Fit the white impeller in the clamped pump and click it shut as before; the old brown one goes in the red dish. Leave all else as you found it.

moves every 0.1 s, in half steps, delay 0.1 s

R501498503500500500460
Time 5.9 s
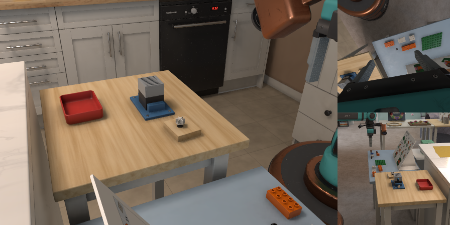C529 R564550351500600500535500406110

R492500512500494500460
R478504526500486500464
R454510546500472500500
R432516567500458500500
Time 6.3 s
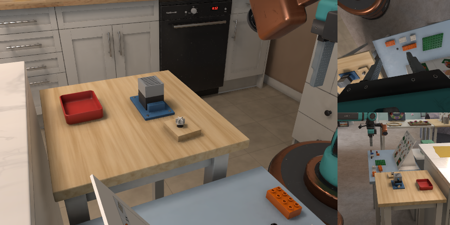C529 R561551354500600500541500409069

R411520587500446500500
R398524600500438500500
R392526608499434502500
R388528610499434502500
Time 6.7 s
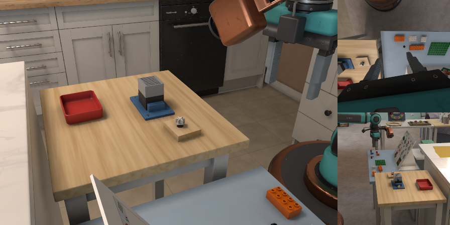C529 R546555368501600500568499426069

R387528612501432503500
R384528612502432501500
R386528614502432501500
R387528612502432501500
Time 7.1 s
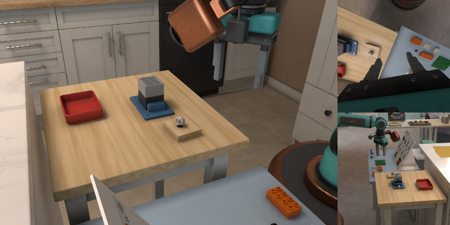C529 R525560388501600500592499461069

R387530612501432503500
R386528611501432503500
R386530611502432501500
R386528611502432501500
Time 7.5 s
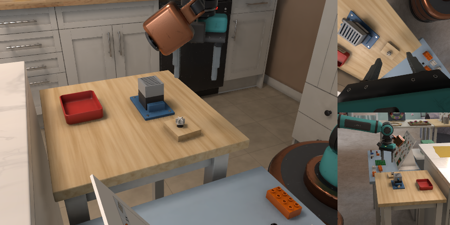C529 R509565404500600499600500494069

R392528605502434501500
R400524597502440501500
R418520582502450501500
R437516564502462501500
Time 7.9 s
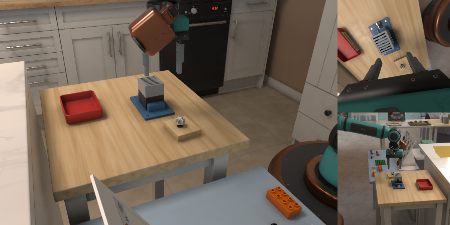C529 R490570422500600500595500532069

R460510541500474500500
R481504521
R493500507
hold
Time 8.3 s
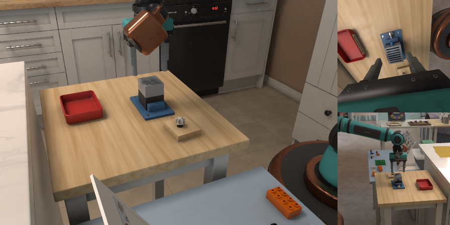C529 R486571426500600499592500540069

R501496498502500501500
hold
hold
R507514497
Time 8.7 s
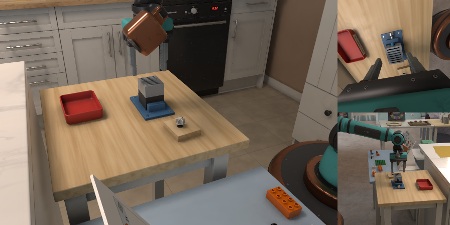C529 R486571426500600500592500540069

R509532494
R509550494
R508554496
R504546498
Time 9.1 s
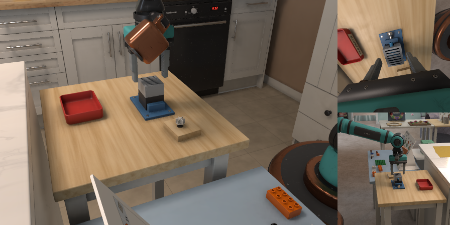C529 R487577425500600500592500540069

R503534499
R502520501
R502508501
hold
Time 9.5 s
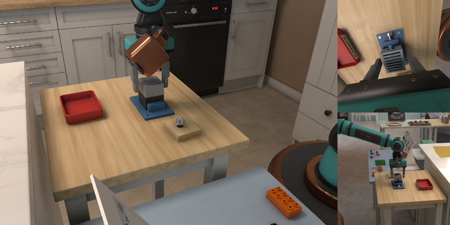C529 R487582425500600500592500540069

hold
hold
hold
R503496499
R504494498
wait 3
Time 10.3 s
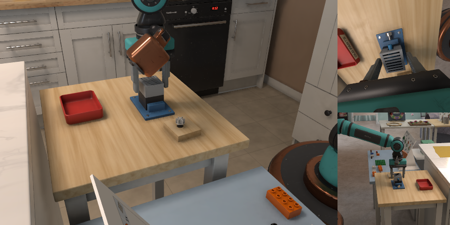C529 R488582425500600500592500540069

hold
R502498501500500500466
hold
hold
hold
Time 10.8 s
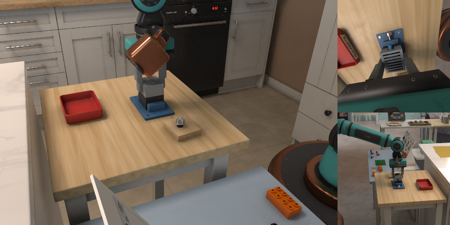C529 R488582425500600500592500540049

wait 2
R504486501
R504474501
R504450501
R506438502
R523442509
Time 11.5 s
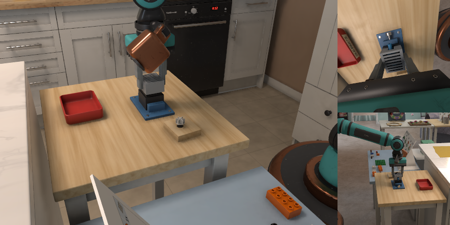C529 R488578425500600500592500540049

R548462518
R572488530
R584510536
R584534536
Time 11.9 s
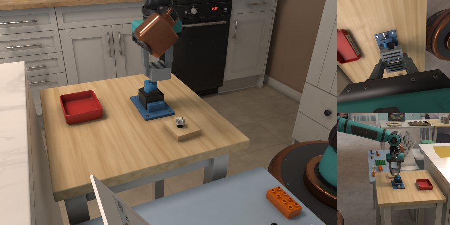C529 R495572428500600500592500540049

R575552532
R556566524
R538572516
R520570506
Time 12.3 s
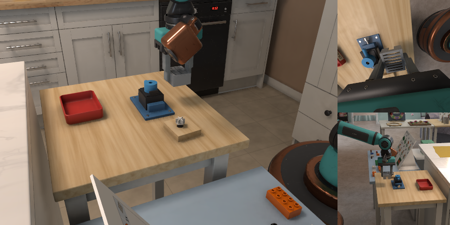C529 R507581433500600500592500540049

R511564502
R504550501
R502534501
R502516501
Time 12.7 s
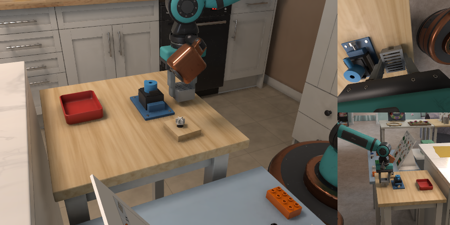C529 R508591433500600500592500540049

hold
R503500499
hold
hold
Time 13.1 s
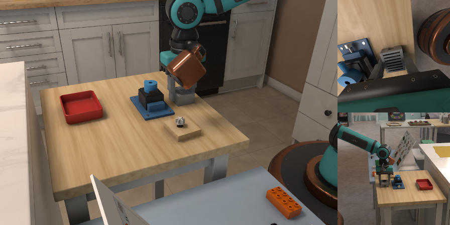C529 R508593434500600500592500540049

R501498498500500500519
hold
hold
hold
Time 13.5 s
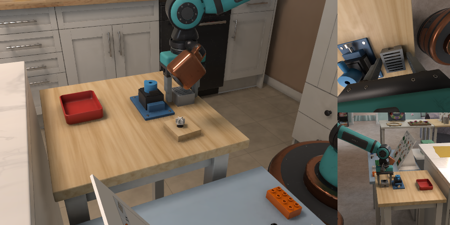C529 R508593433500600500592500540068

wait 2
R502484501
R502468501
R502446501
R501432498500500500482
R484424491
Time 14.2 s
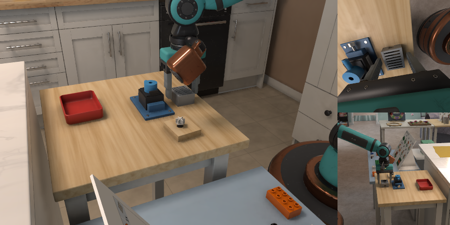C529 R508586434500600500592500540060

R464428482
R433442471
R412462462
R406486457
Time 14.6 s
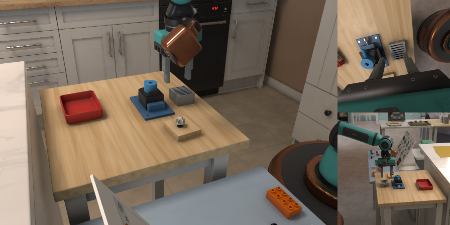C529 R501577431500600500592500540050

R415506461
R443522473
R472530488501500503500
R492528497
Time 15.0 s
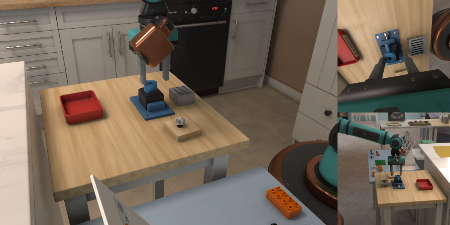C529 R488579425500600500592499540050

R500522500
R501512498
hold
R503500499
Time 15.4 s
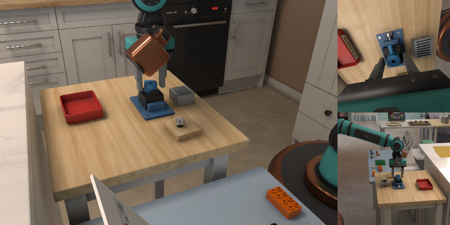C529 R488582425500600500592500540050

hold
hold
R502498501500500500468
hold
hold
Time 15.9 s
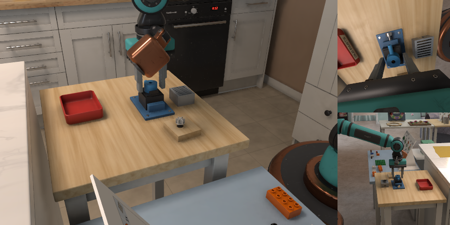C529 R488582425500600500592500540038

hold
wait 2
R503488499
R503478499
R503460499
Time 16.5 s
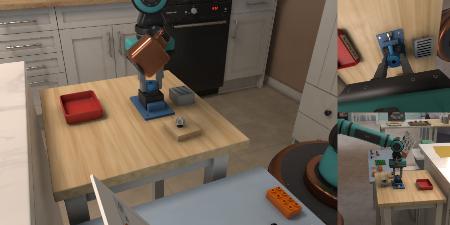C529 R488581425500600500592500540033

R501450496
R486454478
R471468458
R455492438
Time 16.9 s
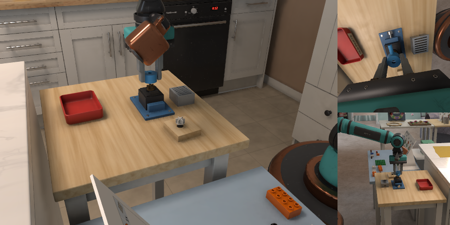C529 R486574423499600500592500540033

R446510427
R447530425
R451546433
R465562449
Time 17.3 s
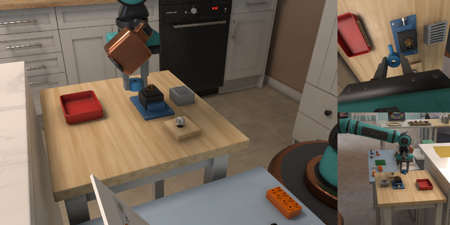C529 R477578411500600501592500540033

R477568467
R490568483
R497564493
R501550498
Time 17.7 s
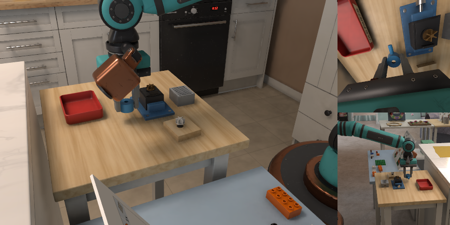C529 R474591407500600500592500540033

R501534498
R503516499500502500500
hold
hold
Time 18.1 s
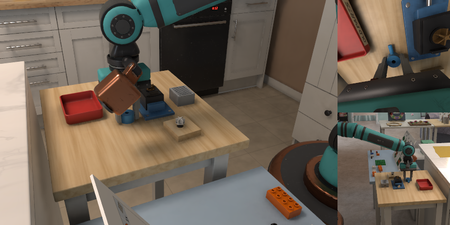C529 R474594407500600500592500539033

hold
R502498501500500500517
hold
hold
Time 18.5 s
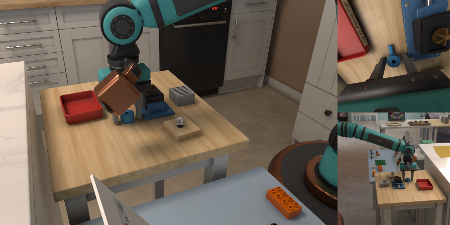C529 R474594407500600500592500539050

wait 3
R501484498
R501468498
R501448498
R505436503500500500486
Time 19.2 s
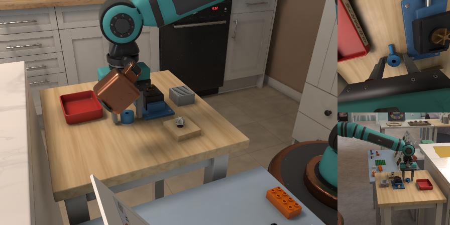C529 R474591406500600500592500539050

R515426517
R527424535
R546438560
R562456579
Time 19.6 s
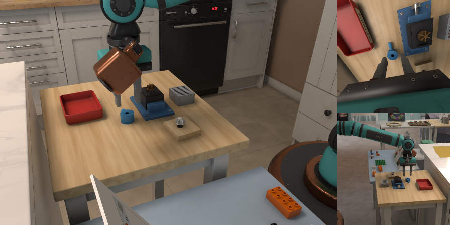C529 R476581410500600500592500539036

R567482587500498500500
R562500579
R542518553
R522524527
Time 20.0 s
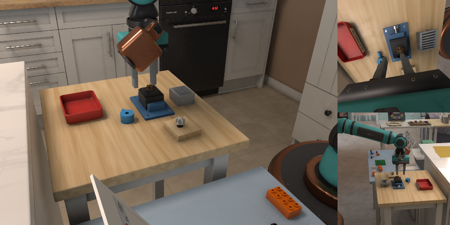C529 R486578423500600500592500540036

R509522508
R503516502
hold
hold
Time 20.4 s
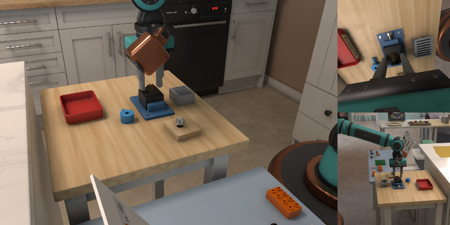C529 R488582425500600500592500540036

hold
hold
R503498499500500500464
hold
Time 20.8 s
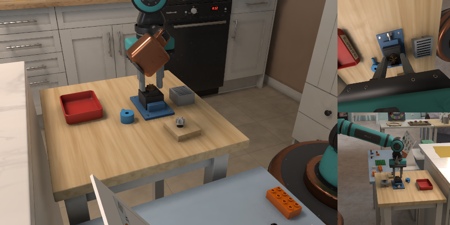C529 R488582425500600500592500540024

hold
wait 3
R503488499
R503476499
R503452499
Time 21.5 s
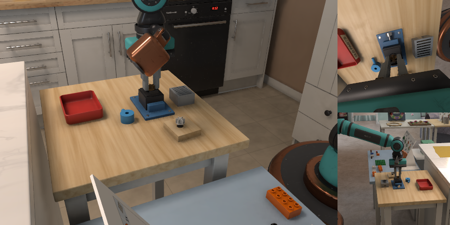C529 R488581425500600500592500540018

R497438501
R467440495
R432460490
R396480482
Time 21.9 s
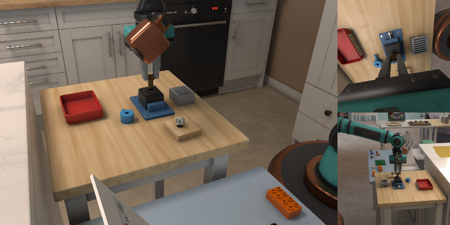C529 R485572425500600500592500540018

R375494480
R368502477
R365508478
R369518479
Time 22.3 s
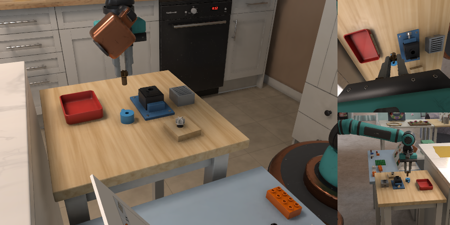C529 R465572422501600500592499540018

R380524481
R406534485
R435536489
R466526494
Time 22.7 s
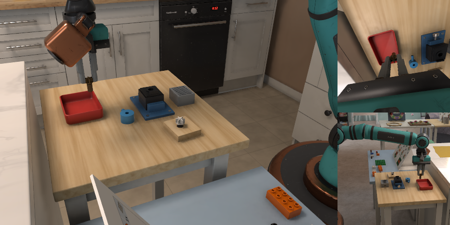C529 R446576419501600500592499540018

R485512497
hold
hold
hold
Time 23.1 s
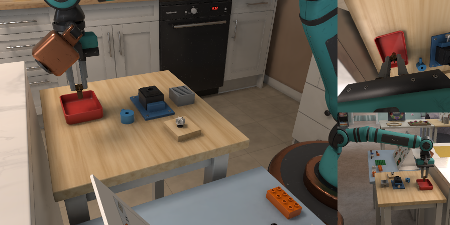C529 R443579418500600500592500540018

R503522499
R503544499
R503552499
R501540498
R503520499
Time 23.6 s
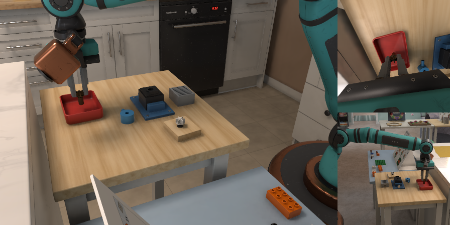C529 R443586418500600500592500540018

hold
R503500499
hold
hold
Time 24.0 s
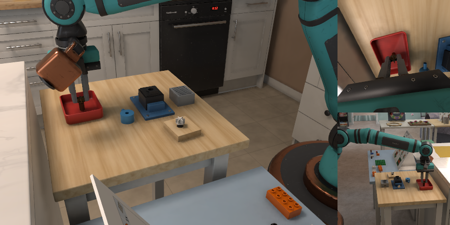C529 R443587418500600500592500540018

R503498499500500500518
hold
hold
hold
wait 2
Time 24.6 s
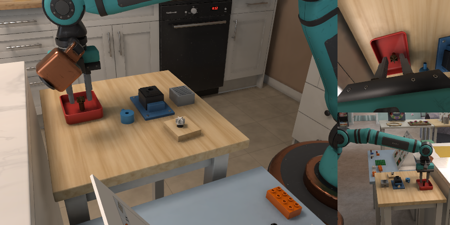C529 R443588418500600500592500540036

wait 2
R501484498
R507472497
R533466487
R566470475499498502500
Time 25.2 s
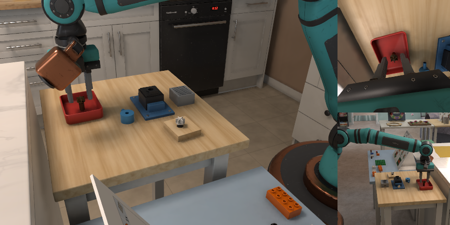C529 R443585418500600500592500540036

R598476463
R617482456500496500500
R625488452500496500500
R628494452500496500500
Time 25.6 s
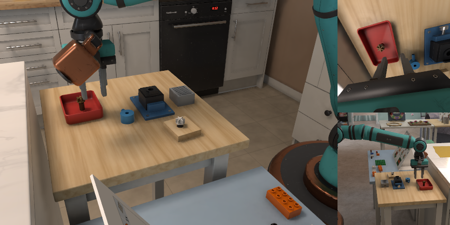C529 R458582412500600500591500541036

R630496451500496500500
R630496451500496500500
R630498451501494498500
R628500452
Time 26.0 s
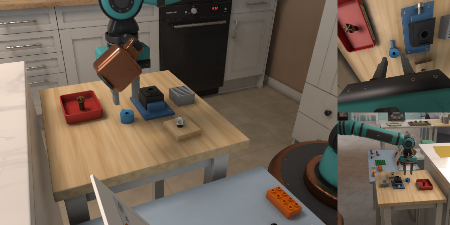C529 R479582404499600500590501543036

R623502455498496499500
R613504459498496499500
R595506468
R571510474
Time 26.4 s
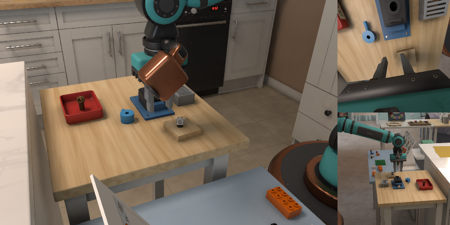C529 R500583396499600500589500546036

R543508486
R522504493
hold
hold
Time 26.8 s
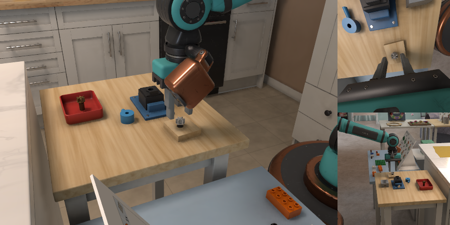C529 R505584394500600500589500546036

hold
R502510501500498500500
R503522499
R503528499
R503524499500498500500
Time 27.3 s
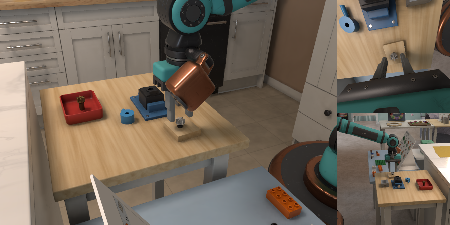C529 R506587394500600500588500547036

hold
R502504501
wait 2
R502498501
hold
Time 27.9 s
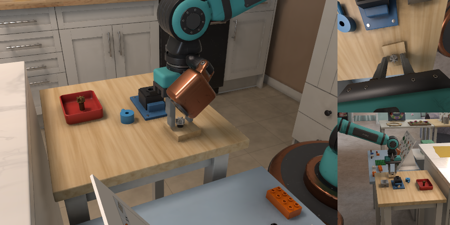C529 R506589394500600500588500547036

hold
R501498503
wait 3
R503498499
hold
R503498499500500500464
hold
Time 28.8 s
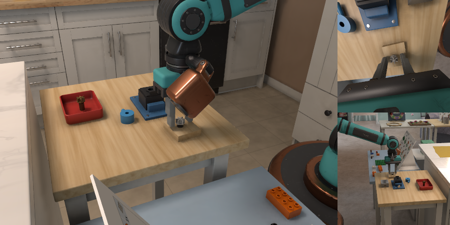C529 R506589394500600500588500547030

hold
hold
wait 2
R502490501
R502480501
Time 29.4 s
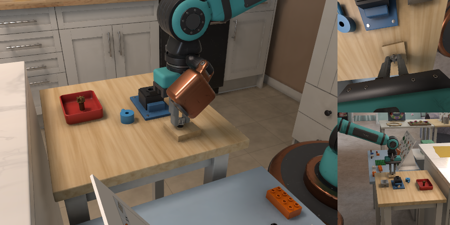C529 R506589394500600500588500547019

R502468501
R501458503
R491444516500502500500
R482436534500504500500
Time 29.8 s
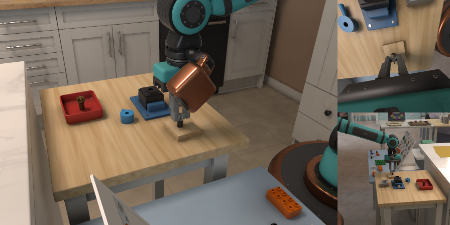C529 R505583395500600500588500547019

R465438561500506500500
R454450582500508500500
R443464597500508500500
R442478603502508501500
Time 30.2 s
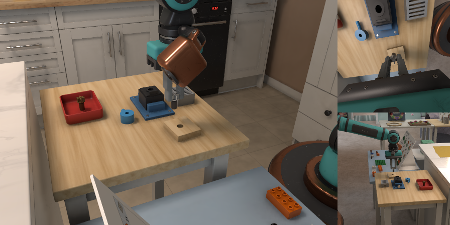C529 R499574406500600500590500544019

R442488599502506501500
R448498590502506501500
R459504571
R471508553502504501500
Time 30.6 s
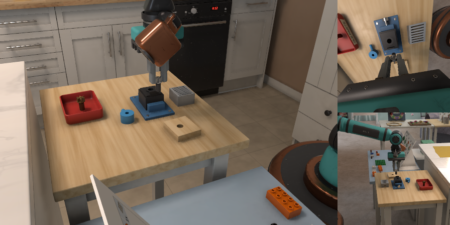C529 R490573420500600500591500541019

R484506530
hold
hold
R502498501
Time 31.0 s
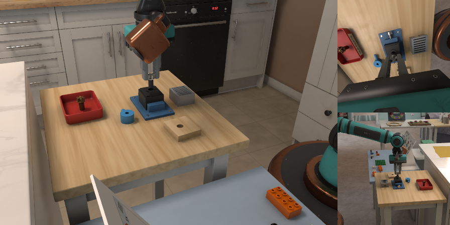C529 R487575425500600500592500540019

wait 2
R503504499
R503510499
R503518499
R501522498
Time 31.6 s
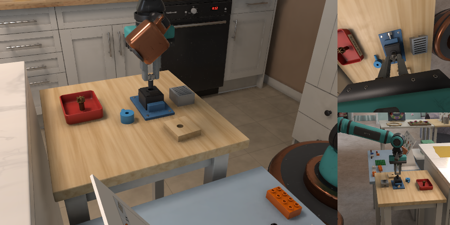C529 R487576425500600500592500540019

R503526499
R503528499
R503524499
R502516501
